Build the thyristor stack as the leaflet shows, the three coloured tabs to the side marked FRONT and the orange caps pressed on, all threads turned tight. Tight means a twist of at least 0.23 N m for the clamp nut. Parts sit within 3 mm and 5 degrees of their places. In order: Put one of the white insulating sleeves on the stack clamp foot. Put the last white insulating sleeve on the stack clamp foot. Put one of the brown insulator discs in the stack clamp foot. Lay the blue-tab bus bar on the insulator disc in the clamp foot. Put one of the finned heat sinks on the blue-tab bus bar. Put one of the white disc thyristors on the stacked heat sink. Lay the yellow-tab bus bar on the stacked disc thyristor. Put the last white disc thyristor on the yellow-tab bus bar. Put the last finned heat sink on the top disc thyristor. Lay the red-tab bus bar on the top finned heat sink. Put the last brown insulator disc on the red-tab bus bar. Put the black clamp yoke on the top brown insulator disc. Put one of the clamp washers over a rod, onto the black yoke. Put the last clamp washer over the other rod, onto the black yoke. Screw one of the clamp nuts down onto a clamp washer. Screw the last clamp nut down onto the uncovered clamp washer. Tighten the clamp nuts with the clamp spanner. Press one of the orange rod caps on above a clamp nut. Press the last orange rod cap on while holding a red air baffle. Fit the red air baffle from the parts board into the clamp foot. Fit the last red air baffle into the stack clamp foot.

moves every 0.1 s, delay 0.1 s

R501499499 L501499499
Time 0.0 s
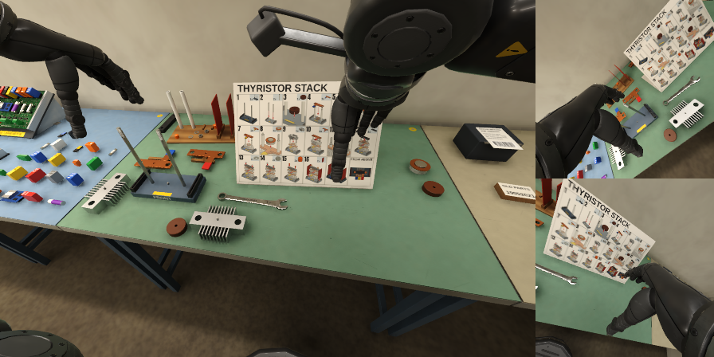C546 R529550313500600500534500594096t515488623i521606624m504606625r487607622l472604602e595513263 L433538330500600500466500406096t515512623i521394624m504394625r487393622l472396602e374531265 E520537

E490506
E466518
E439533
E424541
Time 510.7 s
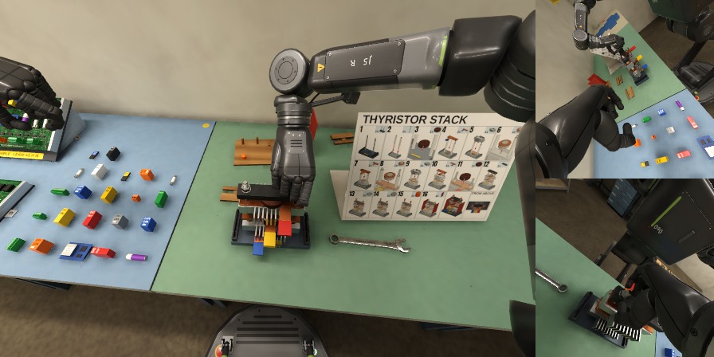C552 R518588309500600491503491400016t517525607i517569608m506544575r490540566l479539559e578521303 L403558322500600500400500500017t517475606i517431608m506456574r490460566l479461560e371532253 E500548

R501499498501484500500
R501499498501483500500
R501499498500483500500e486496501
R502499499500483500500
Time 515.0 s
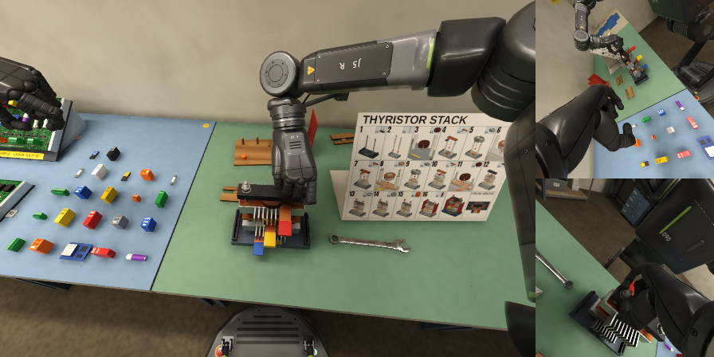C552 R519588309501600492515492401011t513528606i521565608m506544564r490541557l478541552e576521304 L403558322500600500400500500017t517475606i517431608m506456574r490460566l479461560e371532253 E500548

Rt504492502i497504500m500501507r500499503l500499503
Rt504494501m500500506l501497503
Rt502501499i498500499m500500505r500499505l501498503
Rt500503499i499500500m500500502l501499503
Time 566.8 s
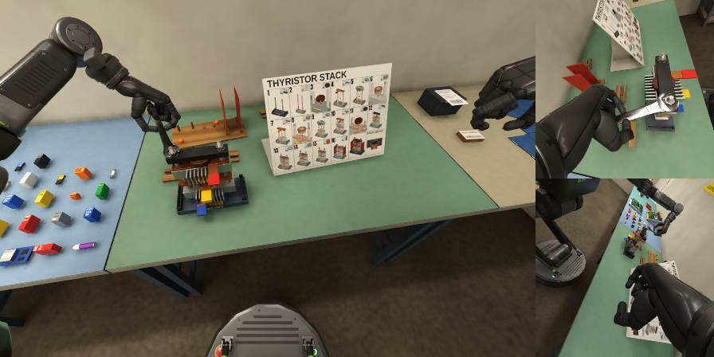C552 R603558322500600500400500500017t517525607i517569608m506544575r490540566l479539559e634527252 L435587356502593463418480446005t518468607i518440609m507455563r490457556l478458551e392553289 E500548

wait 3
L502498500
hold
hold
L504498501501503500500
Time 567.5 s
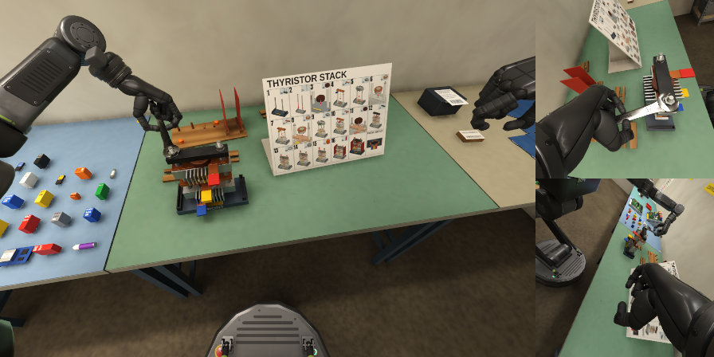C552 R603558322500600500400500500017t517525607i517569608m506544575r490540566l479539559e634527252 L435586356501593463417480448005t518468607i518440609m507455563r490457556l478458551e394553291 E500548

L506498502501506500500
L506497502
hold
L501497499500498500500
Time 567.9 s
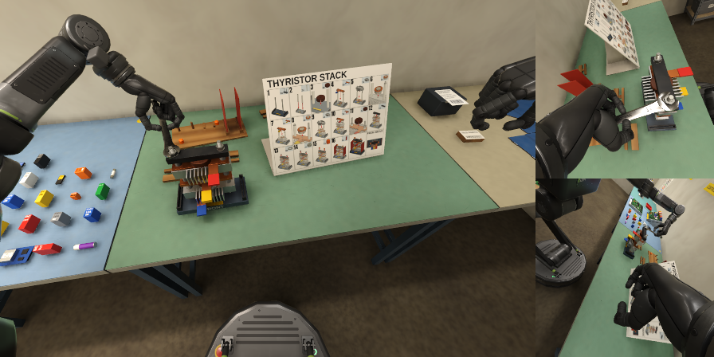C552 R603558322500600500400500500017t517525607i517569608m506544575r490540566l479539559e634527252 L436586356499593464415480452006t518468607i518440609m507455563r490457556l478458551e396553292 E500548

L498498498500495500500
L497498497500493499500
L496498497500494499500
L497498498500496500500
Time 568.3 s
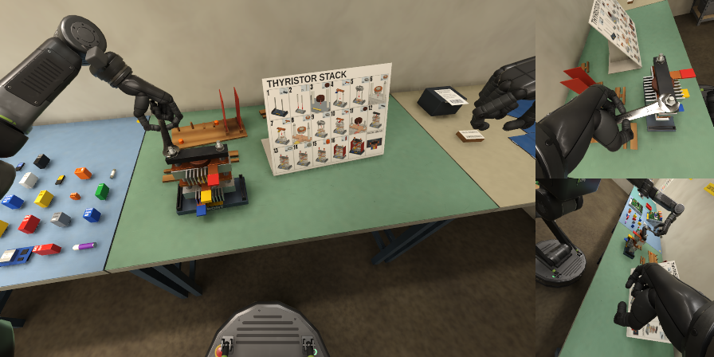C552 R603558322500600500400500500017t517525607i517569608m506544575r490540566l479539559e634527252 L435586356501593464418480447005t518468606i518440609m507455563r490457556l478458551e394553291 E500548

L497498500
L497498501
L496498503
L495498504
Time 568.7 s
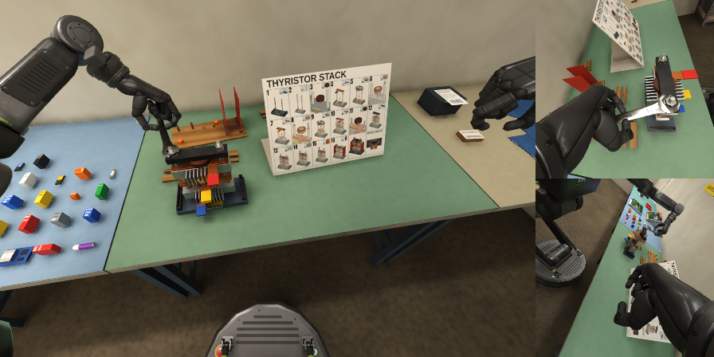C552 R603558322500600500400500500017t517525607i517569608m506544575r490540566l479539559e634527252 L434586356502593464419480445005t518467606i518440609m507455563r490457556l478458551e393553290 E500548

L494498504
L493498505
L493497505
L493495506
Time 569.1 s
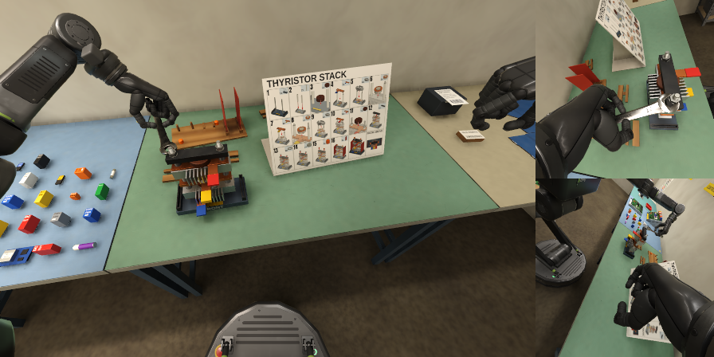C552 R603558322500600500400500500017t517525607i517569608m506544575r490540566l479539559e634527252 L432586358502593463419480445005t518467606i518440609m507455563r490457556l478458551e394552291 E500548

L493494506
hold
L498497501
hold
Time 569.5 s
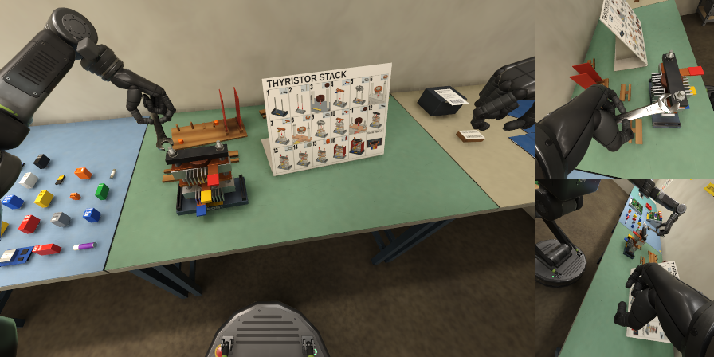C552 R603558322500600500400500500017t517525607i517569608m506544575r490540566l479539559e634527252 L430585360502593463419480445005t518467606i518440609m507455563r490457556l478458551e396551293 E500548

hold
hold
hold
hold
L500488499500499500500
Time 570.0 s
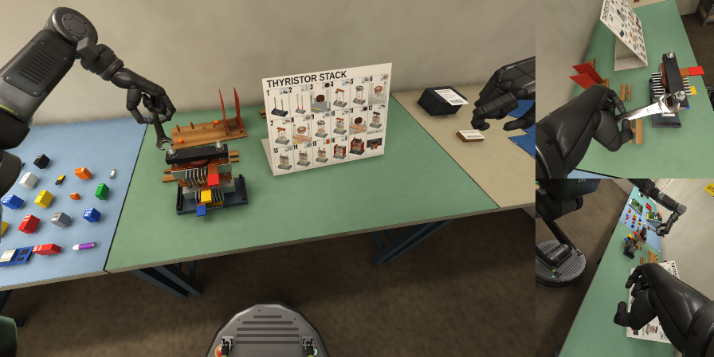C552 R603558322500600500400500500017t517525607i517569608m506544575r490540566l479539559e634527252 L430584360502593464419480445005t518467606i518440609m507455563r490457556l478458551e396551293 E500548

L501476499501498500500
L508462498501495500500e500483499
L518457495501492500500e498481497
L534463493502487501500e496485496
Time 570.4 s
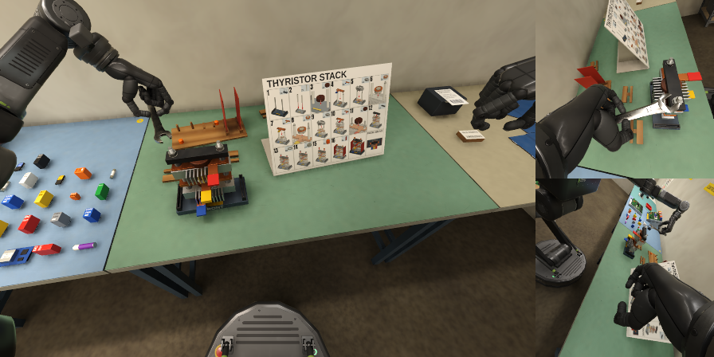C552 R603558322500600500400500500017t517525607i517569608m506544575r490540566l479539559e634527252 L432575360503593464421480441005t517467606i518440609m507455563r490457556l478458551e396546293 E500548

L547475491503484501500e496493497
L556488490503483501500e498499498
L558495489503483501500e502498502
L559498489503482501500e506497505
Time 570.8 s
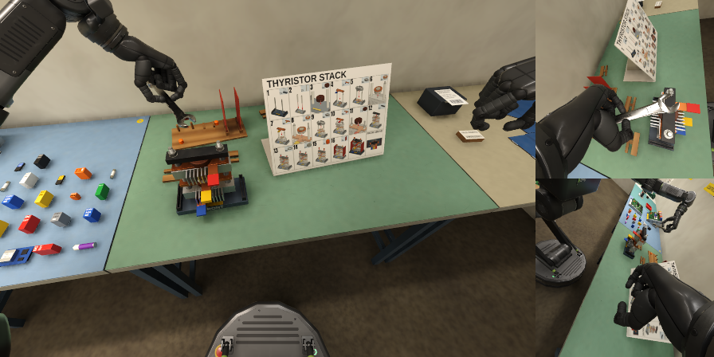C552 R603558322500600500400500500017t517525607i517569608m506544575r490540566l479539559e634527252 L450567358508595469435482426005t517467606i518440609m507455563r490457556l478458551e395544292 E500548

L558499489503482500500e510495507
L558498489503482500500e516491511
L559498489503483500500
L559499489503482501500
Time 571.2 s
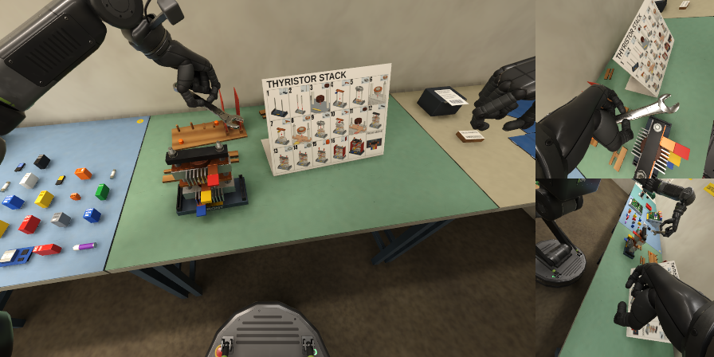C552 R603559323500600500400500500017t517525607i517569608m506544575r490540566l479539559e634527252 L470567355513596474452484414005t517467606i518440609m507455563r490457556l478458551e398542294 E500548

L559498489503482501500
L559498489503482501500
L559499489503482501500
L558501489504482501500e547485517
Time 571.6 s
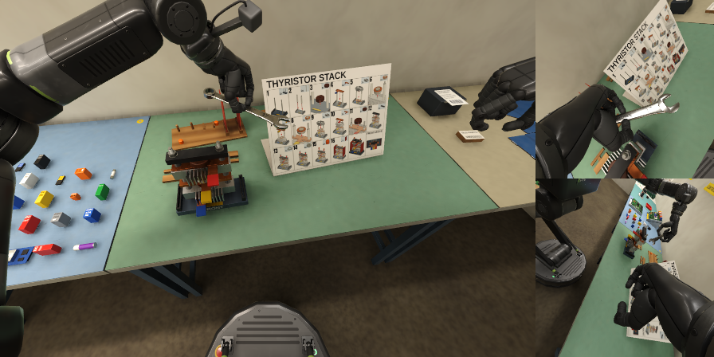C552 R603559322500600500400500500017t517525607i517569608m506544575r490540566l479539559e634527252 L496567351516597482476487404005t517467606i518440609m507455563r490457556l478458551e414537303 E500548

L557506489504482500500e551486515
L553516490503482500500
L548527491503482501500
L535541493503484501500
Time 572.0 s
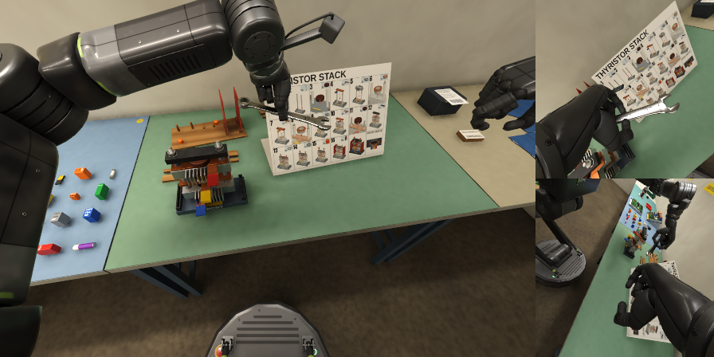C552 R603558322500600500400500500017t517525607i517569608m506544575r490540566l479539559e633527252 L517571347518598491499491400005t517467606i518440609m507455563r490457556l478458551e434534308 E500548

L523550495503487500500
L510557496502490500500e519528505
L503558497501492500500e513528503
L500559498501493500500e510529502
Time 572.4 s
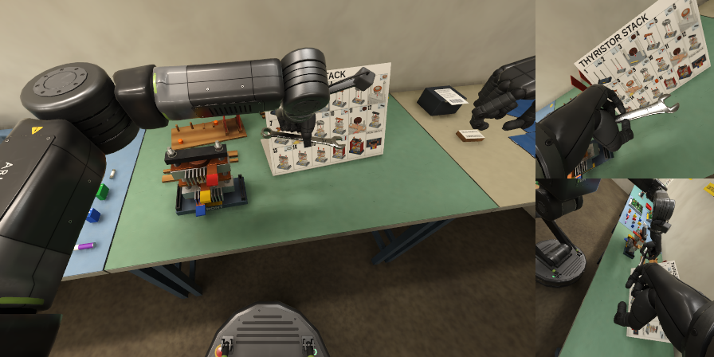C552 R603558322500600500400500500017t517525607i517569608m506544575r490540566l479539559e633527252 L526588346518598497514494401005t517467606i518440609m507455563r490457556l478458551e441541310 E500548

L499559499501494500500e511531501
L499557499501494500500e511531500
L499553499501494500500e511530498
L499545499501494500500e510527497
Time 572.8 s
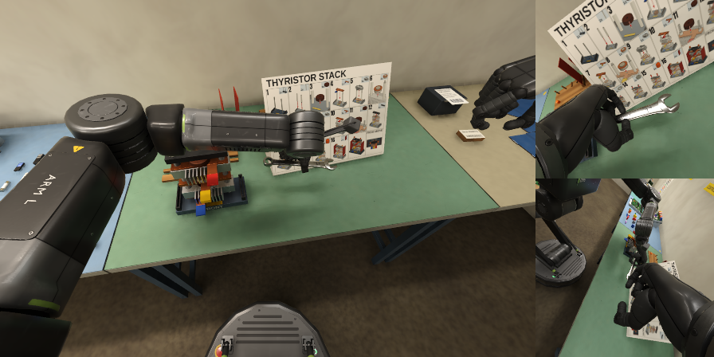C552 R603558322500600500400500500017t517525607i517569608m506544575r490540566l479539559e633527252 L526613346518598499524495403005t517467606i518440609m507455563r490457556l478458551e445555310 E500548

L499537498501495500500e510522497
L499529498
L499525499501499500500
L499519500
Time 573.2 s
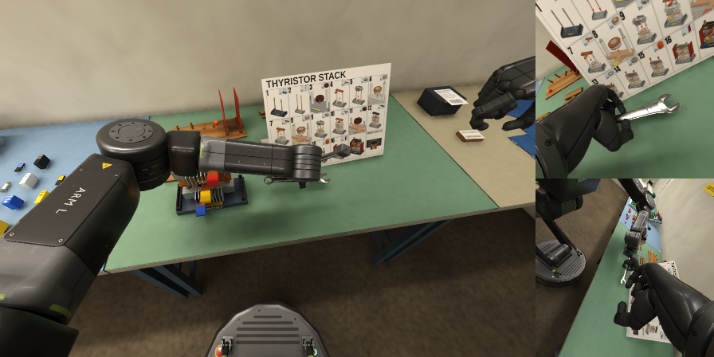C552 R603559322500600500400500500017t517525607i517569608m506544575r490540566l479539559e633527252 L526627346518598501529496404005t517467606i518440609m507455563r490457556l478458551e448561309 E500548

L499516499
L499512499
L499510499
L499507499
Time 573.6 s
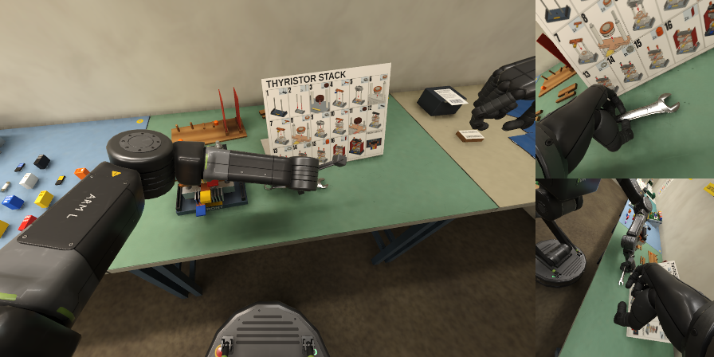C552 R603559322500600500400500500017t517525607i517569608m506544575r490540566l479539559e633527252 L526635346518598502529497404005t517467606i518440609m507455563r490457556l478458551e448566308 E500548

L499505499
L499503499
hold
hold
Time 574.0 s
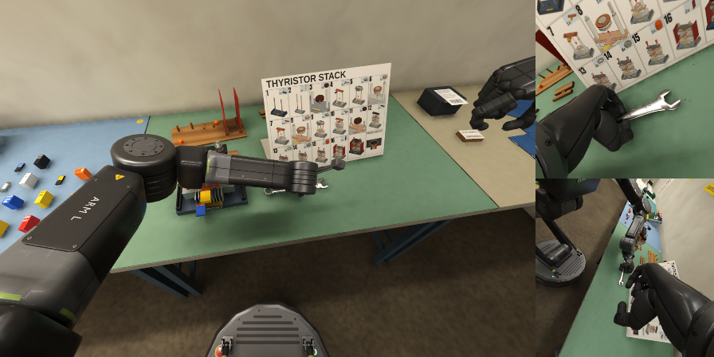C552 R603559322500600500400500500017t517525607i517569608m506544575r490540566l479539559e633527252 L526637346518598502529496404005t518467606i518440609m507455563r490457556l478458551e449568308 E500548

hold
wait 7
L499499499
L499501499t500498499i500504498
Lt500499499i500501499
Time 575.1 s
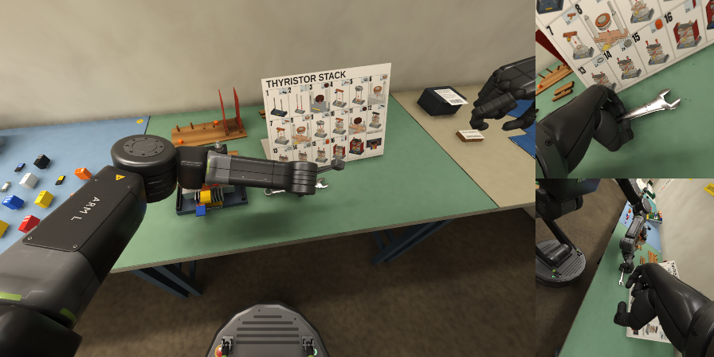C552 R603559322500600500400500500017t517525607i517569608m506544575r490540566l479539559e633527252 L526637346518598502529497404005t518467606i518440609m507455563r490457556l478458551e449568308 E500548

Lt500501500i500499500
L499499499t500502500i500499500
Lt500503500i500498500
Lt500503500i500497500
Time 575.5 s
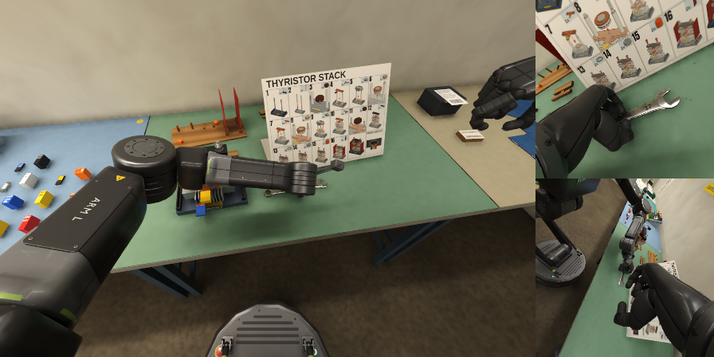C552 R603559322500600500400500500017t517525607i517569608m506544575r490540566l479539559e633527252 L526638346518598502529497404007t518469606i518439609m507455563r490457556l478458551e449568308 E500548

Lt499506500i499493499m500501503r500501502l500501502
Lt499505501m500501507r500503503l500501504
Lt499503500m500502507r500501505l500501503
Lt500501500m500501507r500501503l501501505
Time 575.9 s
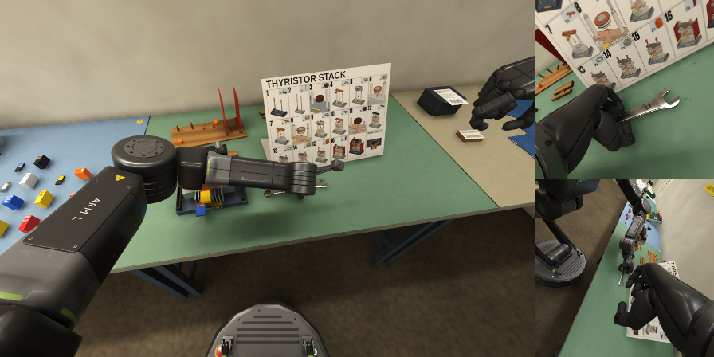C552 R603559322500600500400500500017t517525607i517569608m506544575r490540566l479539559e633527252 L526638346518598502529497404015t517474606i517432608m507456567r490459558l478459554e449568308 E500548

L499497500m500500505r500499505
L499489499r500501505l501501504e501492502
L499480499r500501505e500486503
L499473499
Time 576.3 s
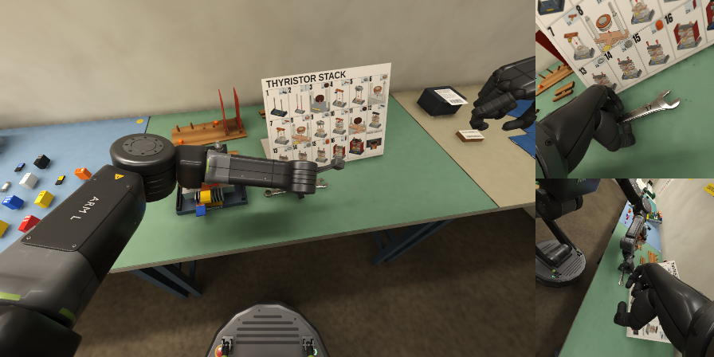C552 R603559322500600500400500500017t517525607i517569608m506544575r490540566l479539559e633527252 L526634346518598502529497404016t517475606i517432608m507457573r490460565l479461559e448565308 E500548

L499473499m500500501l500500501
L499477499
L499483499
L499490499
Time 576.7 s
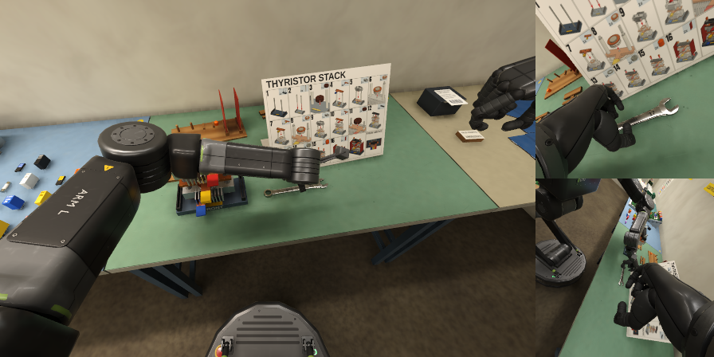C552 R603559323500600500400500500017t517525607i517569608m506544575r490540566l479539559e633527252 L526626346518598502529497404016t517475606i517432608m507457574r490460566l479461560e447561309 E500548

L499496499
hold
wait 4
L499490499
L499480499
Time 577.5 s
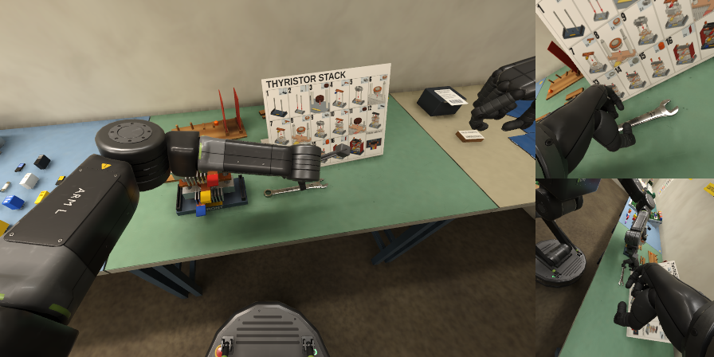C552 R603559322500600500400500500017t517525607i517569608m506544575r490540566l479539559e633527252 L526625346518598502529497404016t517475606i517432608m507457574r490460566l479461560e447560309 E500548

L499467500e500481503
L500460499e500476503
L500457499
L499458499
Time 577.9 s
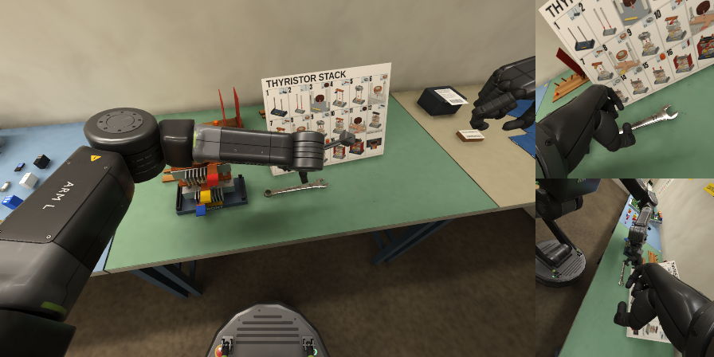C552 R603558322500600500400500500017t517525607i517569608m506544575r490540566l479539559e633527252 L526615346518598502529497404016t517475606i517432608m507457574r490460566l479461560e446555310 E500548

L499466499
L499474499
L499482499
L499487499
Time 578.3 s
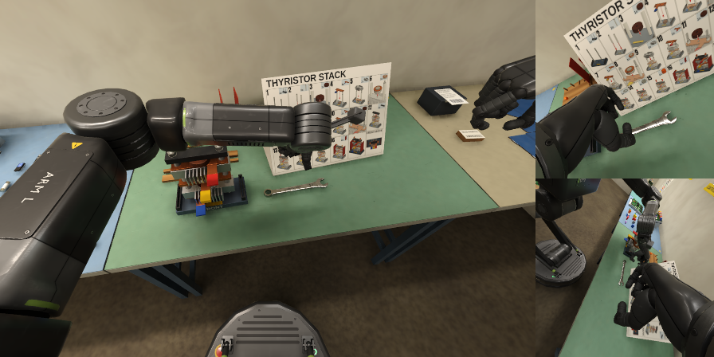C552 R603558322500600500400500500017t517525607i517569608m506544575r490540566l479539559e633527252 L526601346518598502529497404016t517475606i517432608m507457574r490460566l479461560e445547310 E500548

L499493499
L499496499
hold
hold
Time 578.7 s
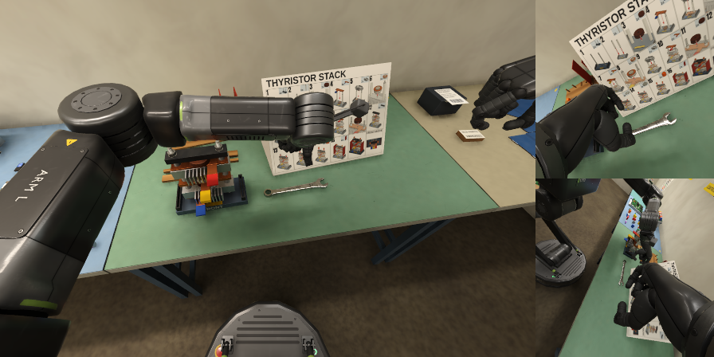C552 R603558322500600500400500500017t517525607i517569608m506544575r490540566l479539559e633527252 L526599346518598502529497404016t517475606i517432608m507457574r490460566l479461560e445546310 E500548

hold
B503502504
B513507515
B527515530
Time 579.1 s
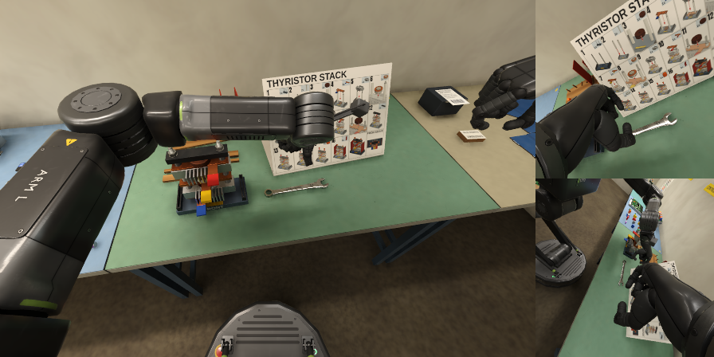C552 R603558323500600500400500500017t517525607i517569608m506544575r490540566l479539559e633527252 L526598346518598502529497404016t517475606i517432608m507457574r490460566l479461560e445546311 E500548

B539523543
B547529553
B550531556
B547529554
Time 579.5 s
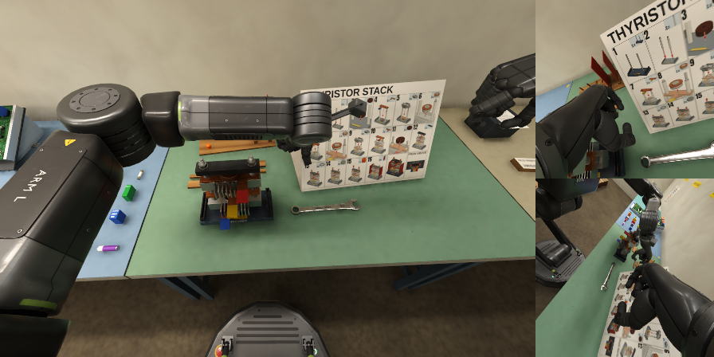C552 R602558323500600500400500500017t517525607i517569608m506544575r490540566l479539559e633527252 L525599346518598501529496404016t517475606i517432608m507457574r490460566l479461560e444547309 E500548

B540525546
B529518534
B515509518
hold
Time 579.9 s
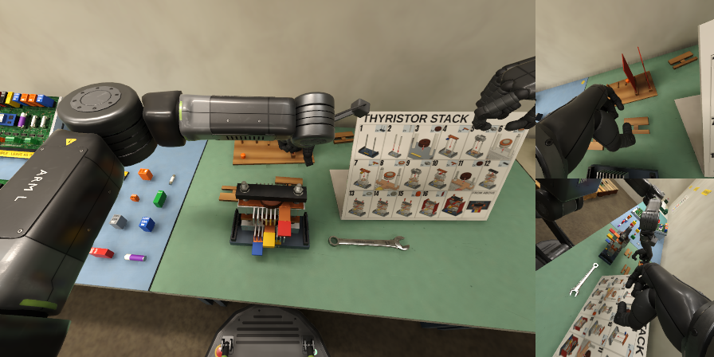C553 R603558321500600500400500500017t517525607i517569608m506544575r490540566l479539559e635527248 L526599345518598501529496404016t517475606i517432608m507457574r490460566l479461560e447546308 E500548

hold
hold
hold
hold
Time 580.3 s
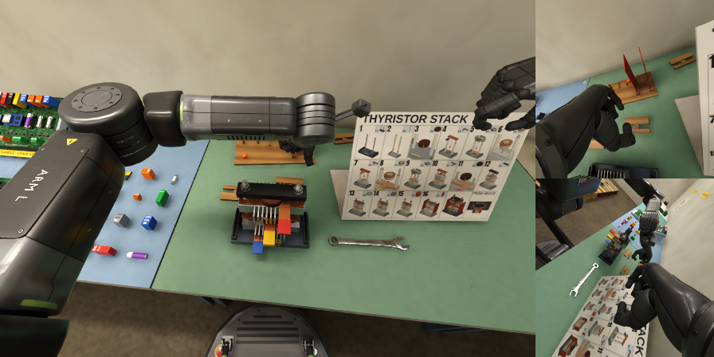C552 R603558322500600501400500500017t517525607i517569608m506544575r490540566l479539559e633528252 L526598346517598502529497404016t517475606i517432608m507457574r490460566l479461560e445546311 E500548

hold
hold
hold
hold
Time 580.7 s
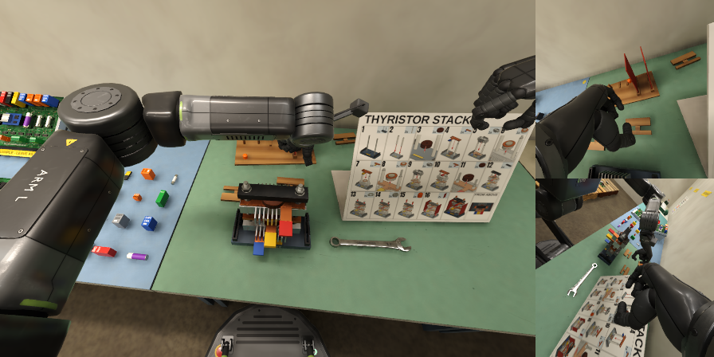C552 R603558322500600500400500500017t517525607i517569608m506544575r490540566l479539559e633527252 L526599346518598502529496404016t517475606i517432608m507457574r490460566l479461560e445546310 E500548

hold
hold
L491503505500501501500
L483506511500503502500
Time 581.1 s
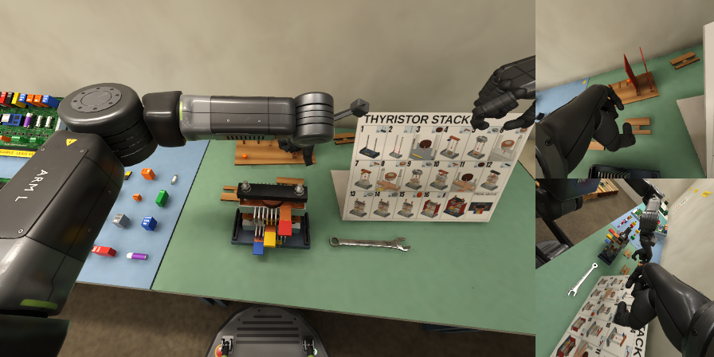C552 R603558322500600500400500500017t517525607i517569608m506544575r490540566l479539559e633527252 L525599346517598502528497404016t517475606i517432608m507457574r490460566l479461560e445547310 E500548

L473511519500505503500
L466515524500507504500
L460518528501507504500
L458519530501508505500e472505496
